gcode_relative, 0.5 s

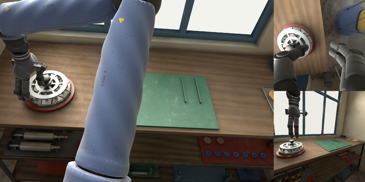R 635 112 209, 0 -1 -100, -99 15 0, 69, tips 0 -47 176, 15 45 178, -15 45 178. Base. Camera -4 -320 986, 67 1 -74, 9 -99 7

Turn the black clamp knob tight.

M2
